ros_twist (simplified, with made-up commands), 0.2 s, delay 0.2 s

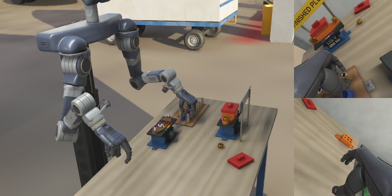R 383 -393 1007, 0 0 -100, 100 1 0, 69, tips 15 5 125, 24 88 126, 6 89 126, -10 40 66, -21 39 60. L 426 200 908, 0 0 -100, -100 -1 0, 14, tips 15 -26 124, 15 -67 126, 6 -43 75, -10 -40 66, -21 -39 60. Base. Camera 992 -1176 1668, -47 79 -40, 87 48 -7

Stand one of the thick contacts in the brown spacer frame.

right_twist: {linear: {x: 0.000, y: 0.000, z: 0.000}, angular: {x: 0.00, y: 0.00, z: 0.00}}
right_gripper: {position: 0.069}
right_thumb: {thumb_x: 0.000, thumb_y: 0.000, thumb_z: 0.000}
right_index: {index_x: 0.000, index_y: 0.000, index_z: 0.000}
right_middle: {middle_x: 0.000, middle_y: 0.000, middle_z: 0.000}
right_ring: {ring_x: 0.000, ring_y: 0.000, ring_z: 0.000}
right_little: {little_x: 0.000, little_y: 0.000, little_z: 0.000}
left_twist: {linear: {x: 0.000, y: 0.000, z: 0.000}, angular: {x: 0.00, y: 0.00, z: 0.00}}
left_gripper: {position: 0.002}
left_thumb: {thumb_x: 0.000, thumb_y: -0.016, thumb_z: 0.000}
left_index: {index_x: 0.003, index_y: 0.025, index_z: 0.001}
left_middle: {middle_x: 0.000, middle_y: 0.000, middle_z: 0.000}
left_ring: {ring_x: 0.000, ring_y: 0.000, ring_z: 0.000}
left_little: {little_x: 0.000, little_y: 0.000, little_z: 0.000}
cmd_vel: {linear: {x: 0.000, y: 0.000}, angular: {z: 0.00}}
